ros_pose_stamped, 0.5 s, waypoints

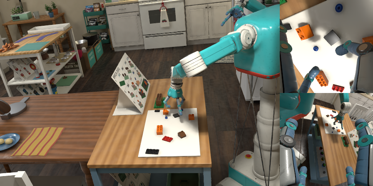R 326 -53 418, -31 82 -48, 94 20 -27, 126, tips 0 -73 123, 72 0 123, 0 72 123, -72 0 123. L 269 519 80, 13 12 -98, -27 -95 -15, 45, tips 0 30 113, 92 0 112, 0 -28 111, -92 0 112. Base. Camera -861 1404 912, 77 -46 -45, -57 -81 -14
right_pose: {position: {x: 0.3263, y: -0.0532, z: 0.4182}, orientation: {x: -0.591, y: -0.623, z: -0.221, w: 0.461}}
right_gripper: {position: 0.1261}
right_thumb: {thumb_x: 0.0000, thumb_y: -0.0726, thumb_z: 0.1232}
right_index: {index_x: 0.0724, index_y: 0.0000, index_z: 0.1233}
right_middle: {middle_x: 0.0000, middle_y: 0.0724, middle_z: 0.1233}
right_ring: {ring_x: -0.0724, ring_y: 0.0000, ring_z: 0.1233}
left_pose: {position: {x: 0.2687, y: 0.5191, z: 0.0802}, orientation: {x: -0.986, y: 0.140, z: -0.057, w: 0.067}}
left_gripper: {position: 0.0448}
left_thumb: {thumb_x: 0.0000, thumb_y: 0.0302, thumb_z: 0.1127}
left_index: {index_x: 0.0924, index_y: 0.0000, index_z: 0.1119}
left_middle: {middle_x: 0.0000, middle_y: -0.0279, middle_z: 0.1112}
left_ring: {ring_x: -0.0923, ring_y: 0.0000, ring_z: 0.1119}
base: {forward: 0.0000, left: 0.0000, turn_left: 0.000}

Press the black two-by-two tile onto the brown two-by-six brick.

right_pose: {position: {x: 0.3261, y: -0.0531, z: 0.4183}, orientation: {x: -0.591, y: -0.624, z: -0.221, w: 0.461}}
left_pose: {position: {x: 0.2549, y: 0.5224, z: 0.0707}, orientation: {x: -0.987, y: 0.141, z: -0.049, w: 0.061}}
left_gripper: {position: 0.0427}
left_thumb: {thumb_x: 0.0000, thumb_y: 0.0280, thumb_z: 0.1114}
left_index: {index_x: 0.0958, index_y: 0.0000, index_z: 0.1086}
left_middle: {middle_x: 0.0000, middle_y: -0.0283, middle_z: 0.1113}
left_ring: {ring_x: -0.0963, ring_y: 0.0000, ring_z: 0.1080}
base: {forward: -0.0002, left: 0.0000, turn_left: 0.000}
